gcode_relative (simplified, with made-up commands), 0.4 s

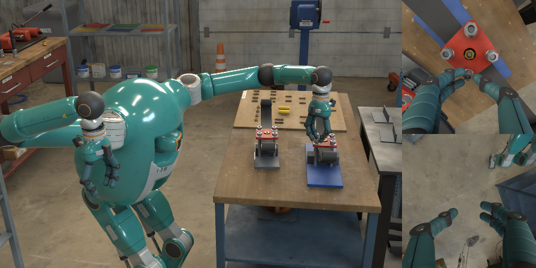R 267 -460 233, 0 0 -100, 0 100 0, 40, tips 0 -29 145, 12 28 146, -12 28 146. L 592 321 132, 0 0 -100, 93 -37 -1, 14, tips 0 16 146, 12 -15 147, -12 -15 147. Base. Camera 1116 -1247 886, -50 76 -41, 84 54 -4

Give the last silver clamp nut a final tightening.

T1 G91 G1 X0.0 Y0.0 Z0.0 A0.0 B0.0 C0.0 S40.8
T2 G91 G1 X-0.2 Y0.3 Z-0.9 A-0.1 B0.0 C-0.2 S11.4
T2 M100 (thumb) 0.0 -3.0 -0.7
T2 M100 (index) 0.0 2.9 -0.3
T2 M100 (middle) 0.0 2.7 -0.1
